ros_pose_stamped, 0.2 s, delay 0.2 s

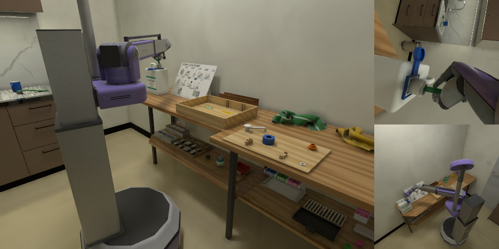R 524 704 1081, 49 64 -59, -79 62 2, 0, tips 8 36 121, 16 59 122, 7 33 70, -8 29 65, -17 31 57. Base. Camera -176 -1100 1254, 44 82 -37, 88 -48 -2
pose: {position: {x: 0.5240, y: 0.7035, z: 1.0813}, orientation: {x: -0.388, y: 0.803, z: 0.205, w: 0.403}}
gripper: {position: 0.0000}
thumb: {thumb_x: 0.0075, thumb_y: 0.0357, thumb_z: 0.1211}
index: {index_x: 0.0164, index_y: 0.0588, index_z: 0.1216}
middle: {middle_x: 0.0067, middle_y: 0.0327, middle_z: 0.0699}
ring: {ring_x: -0.0078, ring_y: 0.0287, ring_z: 0.0645}
little: {little_x: -0.0172, little_y: 0.0306, little_z: 0.0567}
base: {forward: 0.0000, left: 0.0000, turn_left: 0.000}

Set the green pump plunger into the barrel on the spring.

pose: {position: {x: 0.5238, y: 0.7012, z: 1.0881}, orientation: {x: -0.389, y: 0.805, z: 0.202, w: 0.399}}
gripper: {position: 0.0006}
thumb: {thumb_x: 0.0110, thumb_y: 0.0317, thumb_z: 0.1211}
index: {index_x: 0.0161, index_y: 0.0623, index_z: 0.1218}
middle: {middle_x: 0.0067, middle_y: 0.0328, middle_z: 0.0697}
ring: {ring_x: -0.0091, ring_y: 0.0287, ring_z: 0.0644}
little: {little_x: -0.0166, little_y: 0.0307, little_z: 0.0574}
base: {forward: 0.0000, left: -0.0001, turn_left: 0.000}
